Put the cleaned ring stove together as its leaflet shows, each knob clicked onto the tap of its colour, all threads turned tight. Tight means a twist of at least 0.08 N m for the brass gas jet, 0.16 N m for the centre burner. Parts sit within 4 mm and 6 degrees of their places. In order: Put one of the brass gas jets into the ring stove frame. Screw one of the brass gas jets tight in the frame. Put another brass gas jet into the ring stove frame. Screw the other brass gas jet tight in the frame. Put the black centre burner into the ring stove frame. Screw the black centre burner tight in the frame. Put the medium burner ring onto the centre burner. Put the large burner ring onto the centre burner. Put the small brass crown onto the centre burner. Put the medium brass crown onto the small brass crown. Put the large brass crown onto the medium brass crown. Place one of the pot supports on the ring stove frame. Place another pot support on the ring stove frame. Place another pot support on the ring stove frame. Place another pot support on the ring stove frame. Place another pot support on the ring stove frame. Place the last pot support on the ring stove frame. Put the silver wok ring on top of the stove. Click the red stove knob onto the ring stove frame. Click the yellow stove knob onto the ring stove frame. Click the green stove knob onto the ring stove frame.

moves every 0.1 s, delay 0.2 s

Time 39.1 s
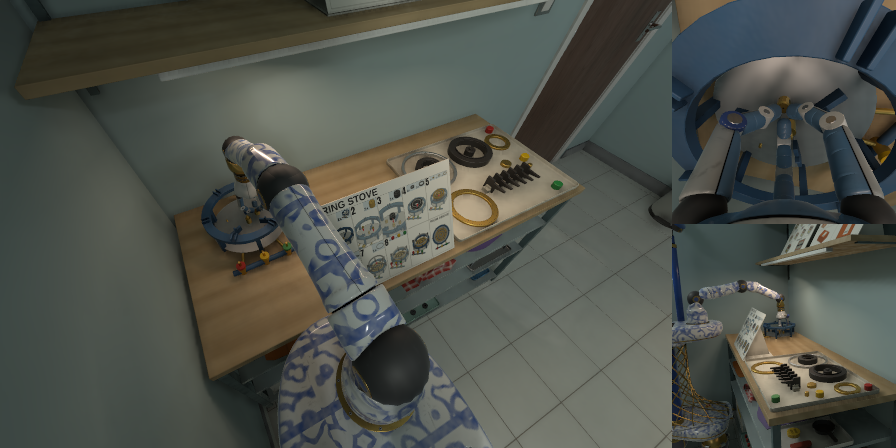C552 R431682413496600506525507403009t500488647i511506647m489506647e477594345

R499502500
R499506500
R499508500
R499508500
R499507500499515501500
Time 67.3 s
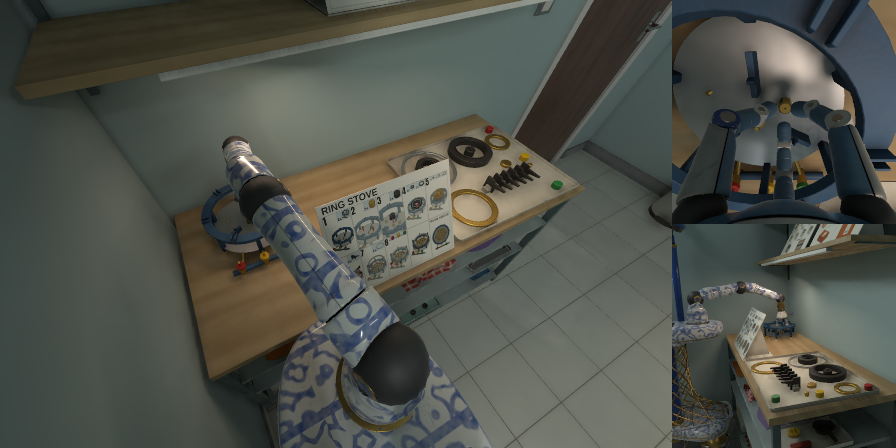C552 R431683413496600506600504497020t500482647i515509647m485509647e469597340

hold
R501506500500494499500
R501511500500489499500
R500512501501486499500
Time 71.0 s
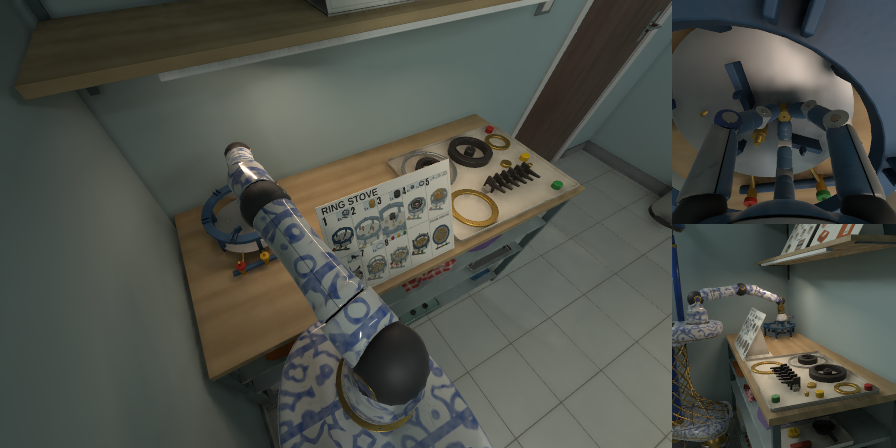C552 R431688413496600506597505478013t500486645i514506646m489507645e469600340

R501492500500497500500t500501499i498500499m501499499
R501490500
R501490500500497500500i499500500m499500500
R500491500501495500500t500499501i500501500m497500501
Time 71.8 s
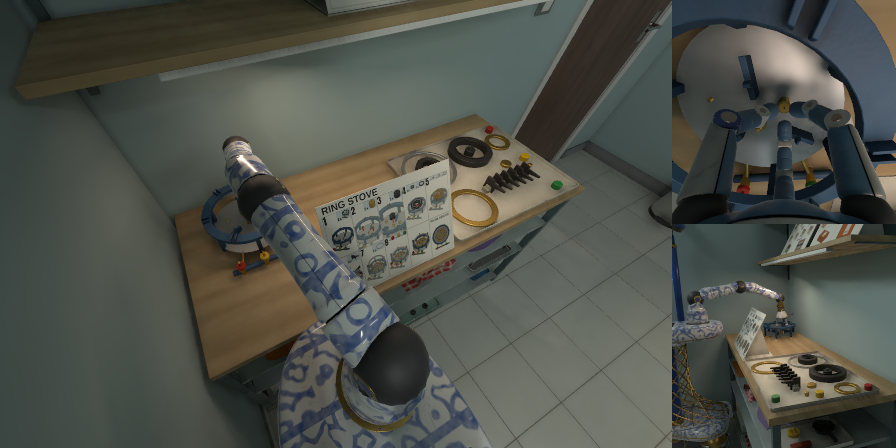C552 R431682413496600507599505487016t500484646i514508646m487508645e469596339

Rm499500501
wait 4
R500501500
hold
hold
hold
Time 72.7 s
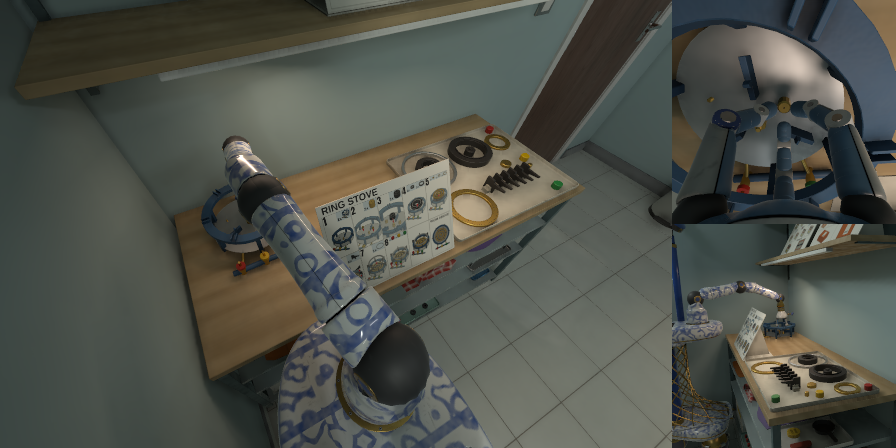C552 R431682413496600507599505487019t500482647i516508647m485509647e469596339

R500487500t500497500i503502500m497502500
R502474500
R507463500
R516461500
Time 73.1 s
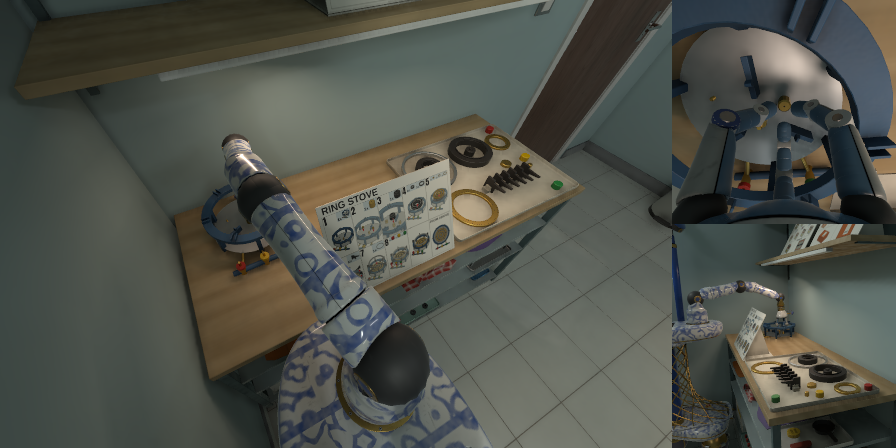C552 R431677413496600507599505487023t500480647i517509647m483510647e469593339

R532469500
R547481500
R555492500499500500500
R557499500
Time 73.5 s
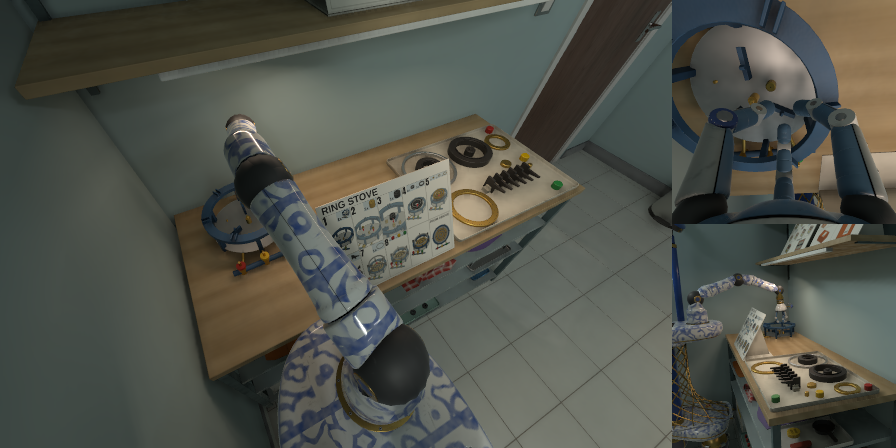C552 R443665413495600507599506487026t500479647i518510647m482511647e474579336

R558504500
R558506500
R557506499e519488503
R556506499
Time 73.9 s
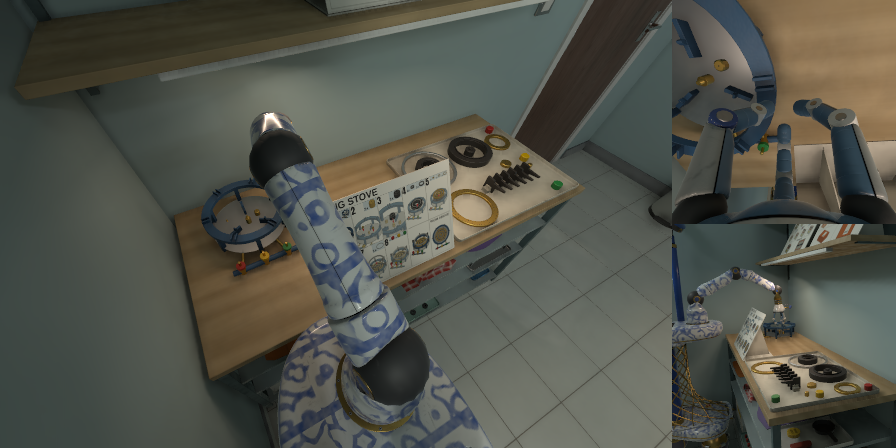C552 R467666414495600507599506487026t500479647i518510647m482511647e483569337

R552508500
R547511500
R537516500
R525518499
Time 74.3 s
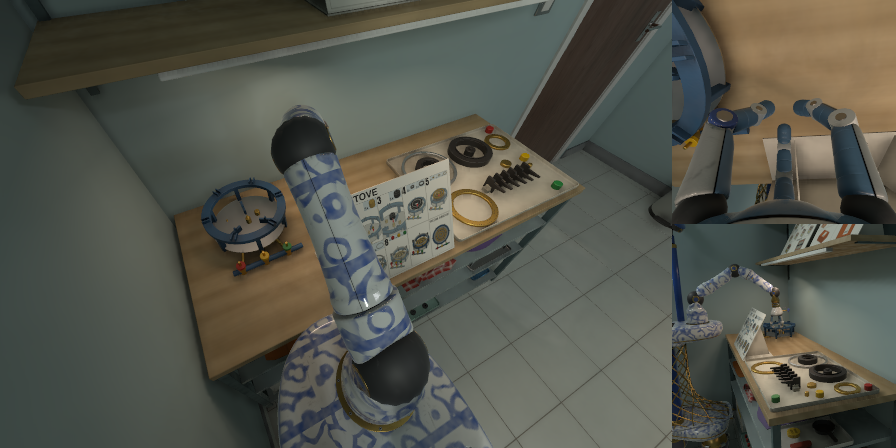C552 R489670414495600507599506487026t500479647i518510647m482511647e492566339

R512518500
R504515500
R500508500
R500503500
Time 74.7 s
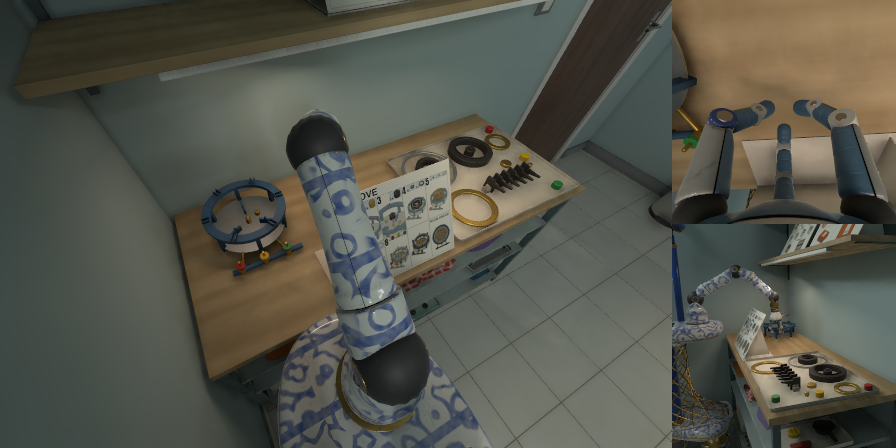C552 R496677414495600507599505487026t500479647i518510647m482511647e494569342

hold
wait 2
B500499500
B500495500
B500490500
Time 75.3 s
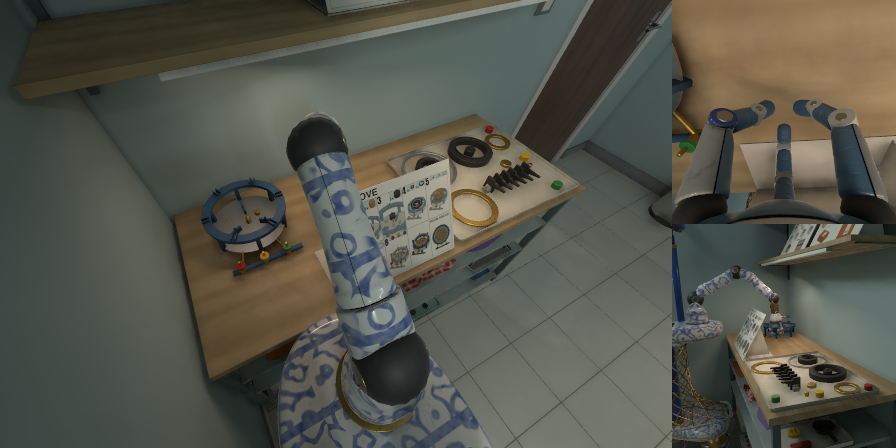C552 R496678414496600507599505487026t500479647i518510647m482511647e495569343

B500484500
B500479500
B499474500
B499469500
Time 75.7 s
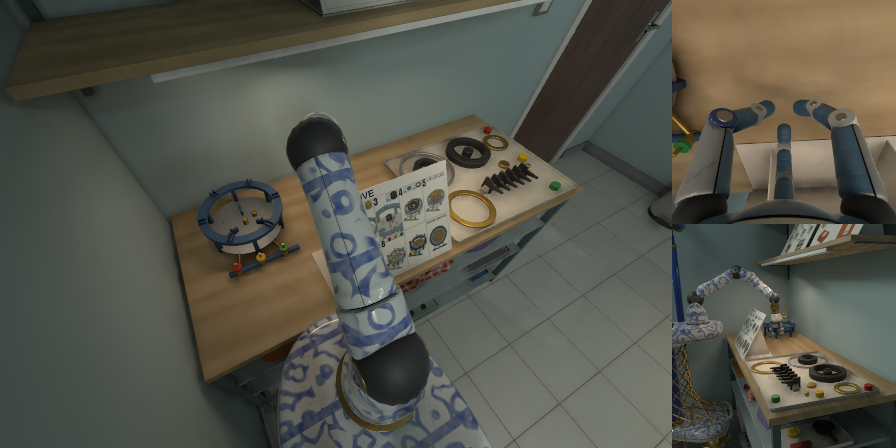C552 R496678414496600507599505487026t500479647i518510647m482511647e496569343

B499464500
B500459500
R500500500 B499455500
B499451501
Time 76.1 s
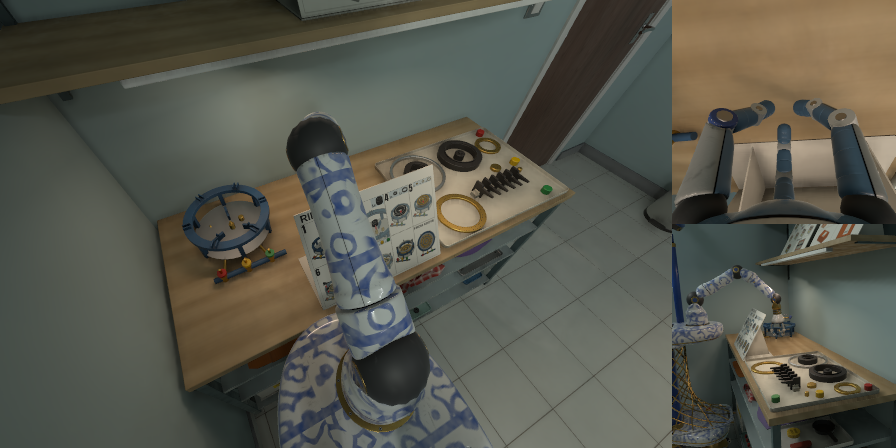C552 R496678414496600507599505487026t500479647i518510647m482511647e497569344

B499448501
B499444500
B499441500
B499439500
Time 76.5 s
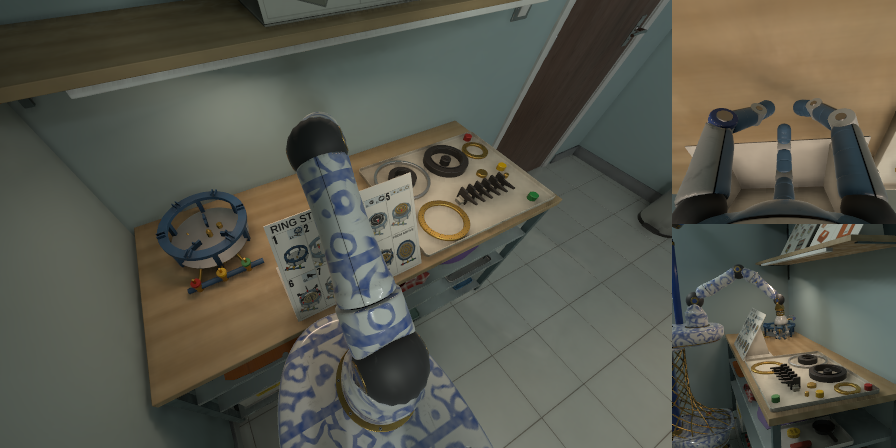C552 R496678414496600507599505487026t500479647i518510647m482511647e497569344

B499437500
B499437500
B499435501
B499435500
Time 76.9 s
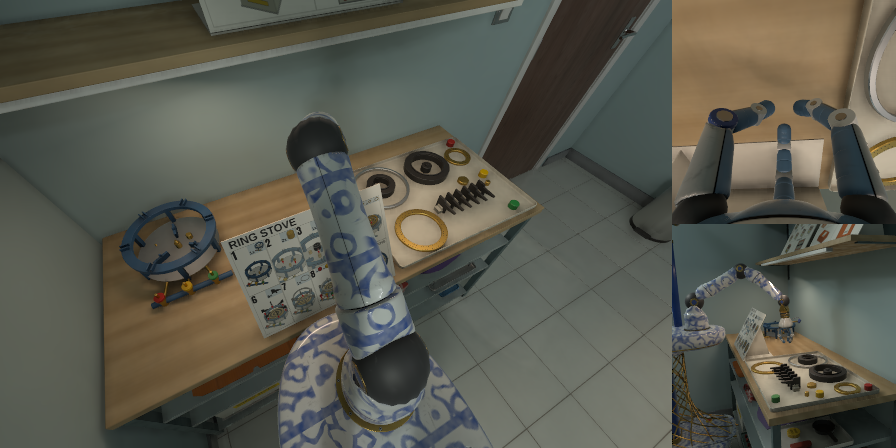C552 R496678414496600507599505487026t500479647i518510647m482511647e498569344

B499435500
B499436500
B499437500
B499438500
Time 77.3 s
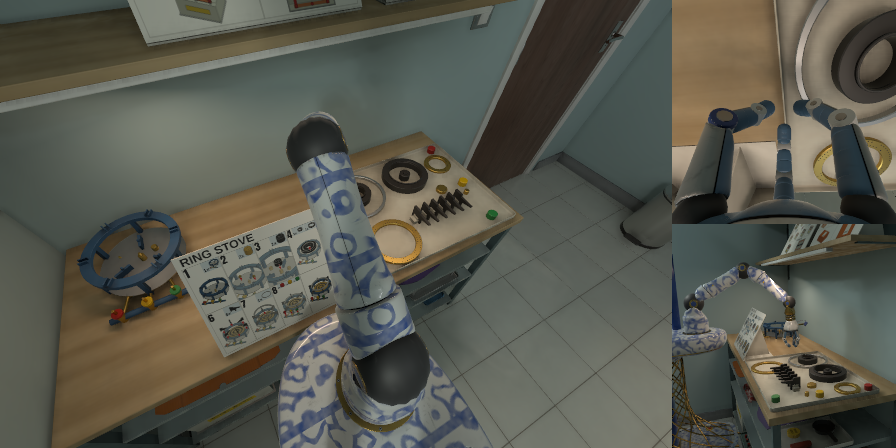C552 R496678414496600507599505487026t500479647i518510647m482511647e497569344

B499441500
B499443501
B499446501
B499449500
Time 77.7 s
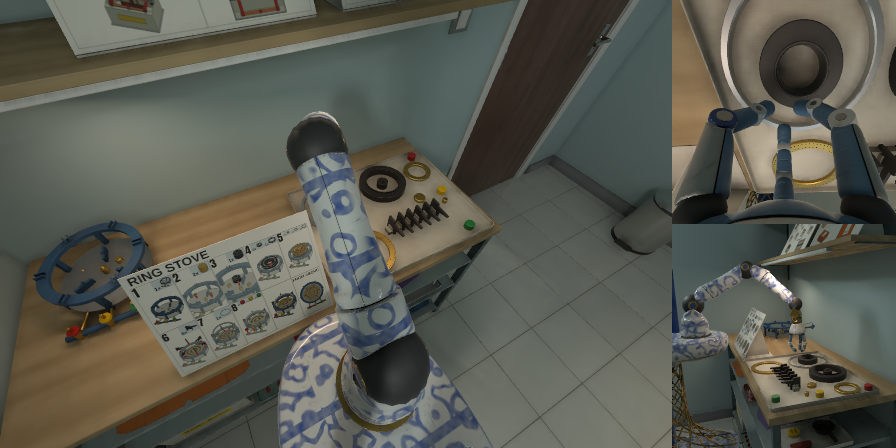C552 R496678414496600507599505487026t500479647i518510647m482511647e497569344

B499454500
B500458500
B500462500
B499466500
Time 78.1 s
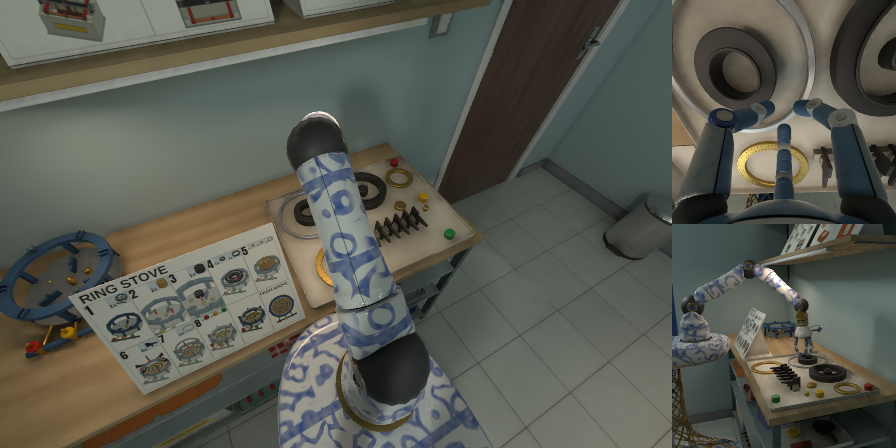C552 R495678414496600507599505487026t500479647i518510647m482511647e496569344

B499471500
B500477500
B500482500
B500488500
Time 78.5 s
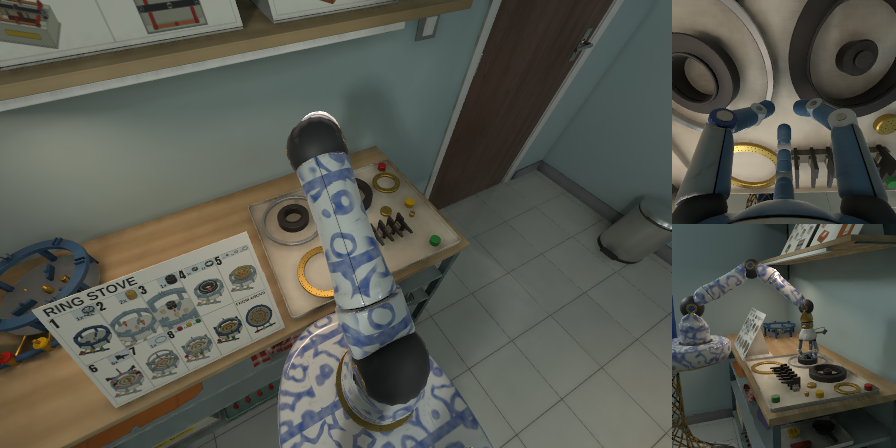C552 R495678414495600507599505487026t500479647i518510647m482511647e495569343

B500494500
hold
hold
hold
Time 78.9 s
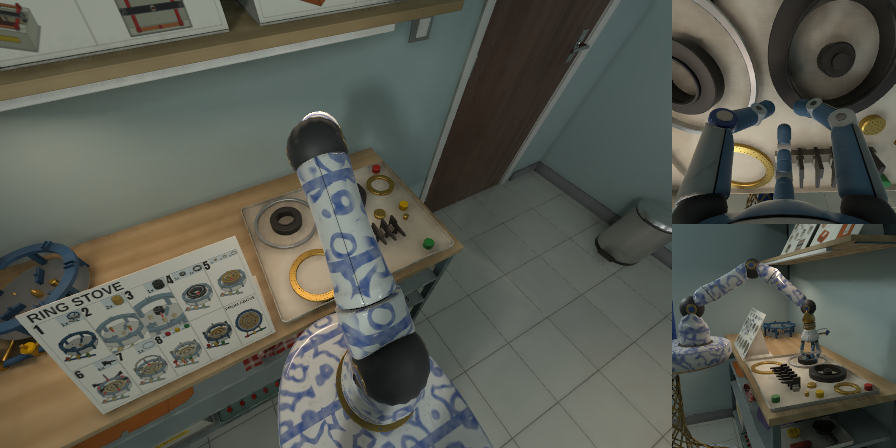C552 R496678414496600507599505487026t500479647i518510647m482511647e494569343

hold
R512499500499500498500
R526498499499501496500
R538498499498501495500
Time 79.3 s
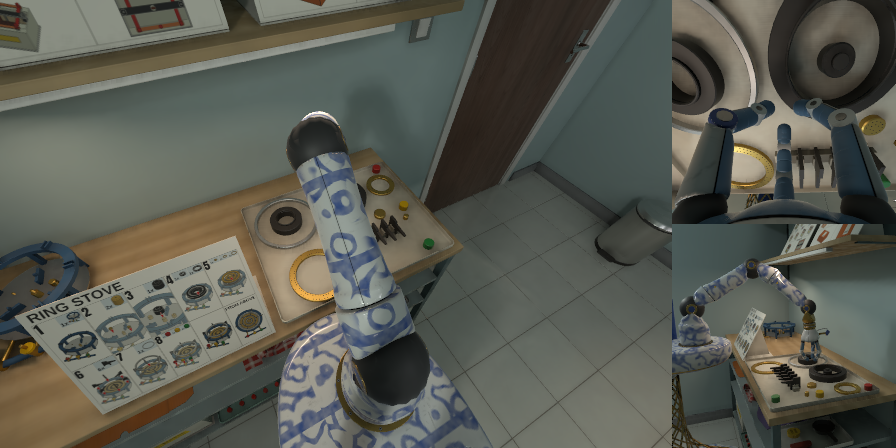C552 R497678414497600506599504487026t500479647i518510647m482511647e495569343

R545497500498502494500
R551497500497502493500
R555497499497502492500
R557497499497501491500
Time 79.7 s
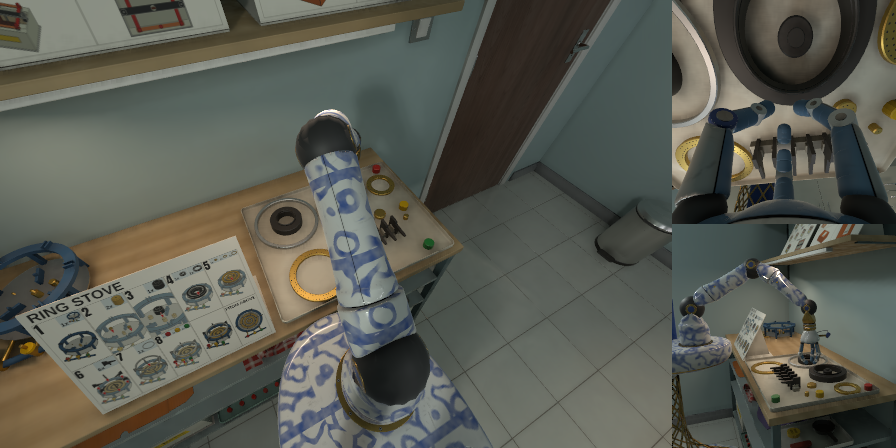C552 R515677414505600503599496484026t500479647i518510647m482511647e499570345

R557497500497501491500
R556498499497502492500
R556498499497502492500
R553500499497501492500
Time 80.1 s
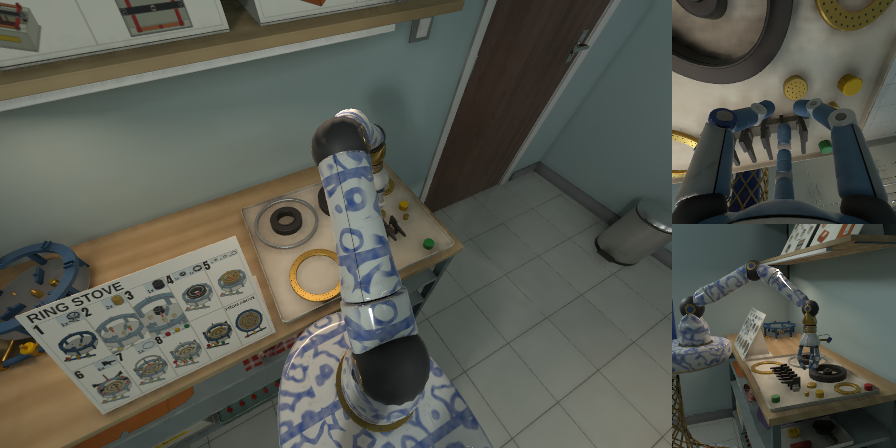C552 R539676413516599499597484483026t500479647i518510647m482511647e506573348

R547504500498501492500
R537510500499501493500
R527514499499501495500
R514516499
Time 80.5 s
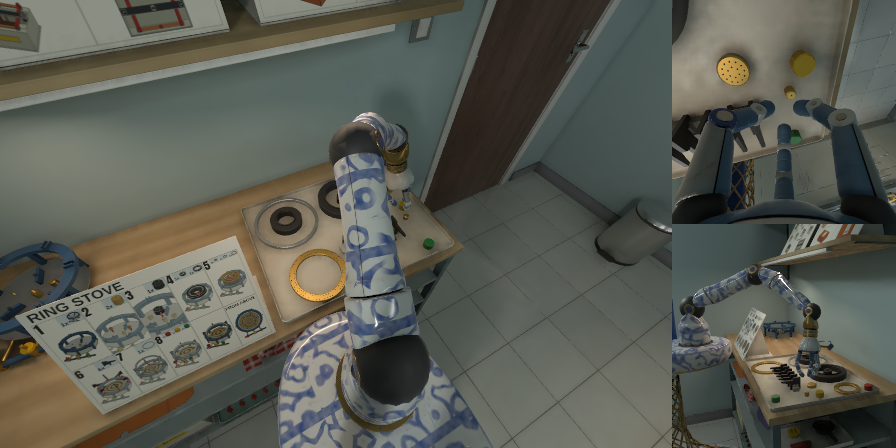C552 R559677413526596495595473482026t500479647i519510647m482511647e511578352

R505515500
R500509500
hold
hold
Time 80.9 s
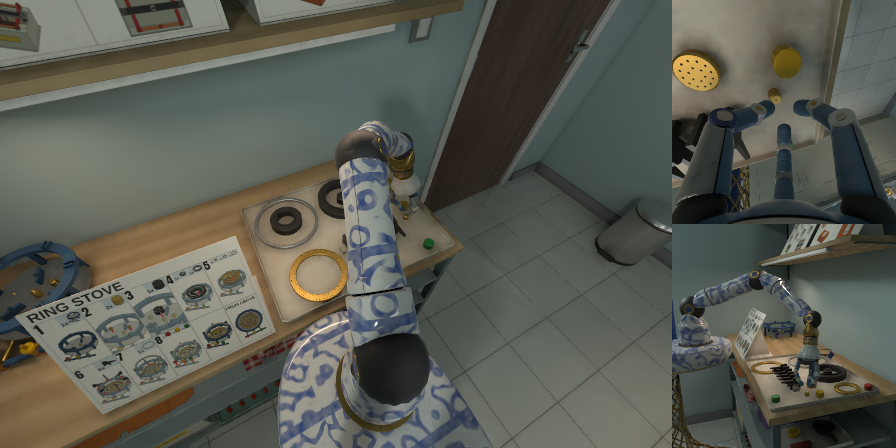C552 R563683413528596494594471481026t500479647i518510647m482511647e513583354

hold
R499501500
R499503500
R499505501
R500506501
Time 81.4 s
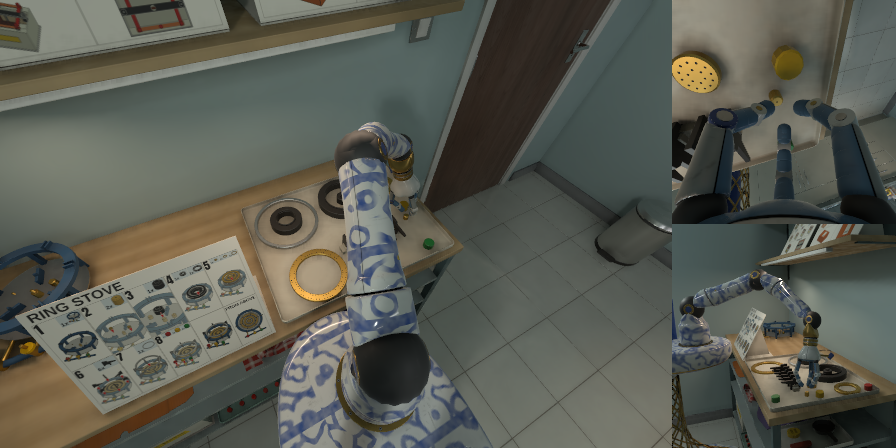C552 R563684413528596494594471481026t500479647i518510647m482511647e513583354

R500506500
R499506500
R499506500
R499505501
